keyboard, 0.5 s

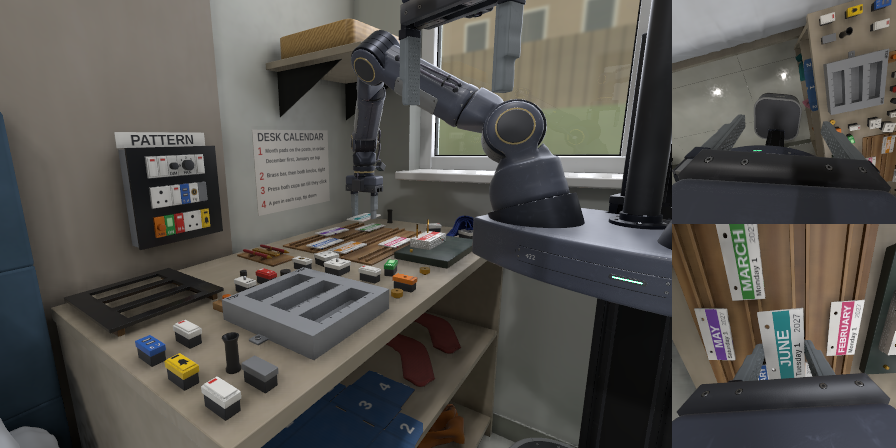R 83 222 1154, -1 100 0, 79 1 -61, 57. L 125 -54 418, 0 100 0, -54 0 84, 110. Base. Camera 1093, -1 21 98, 100 3 0

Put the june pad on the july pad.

R> d93 r12 s67 x5
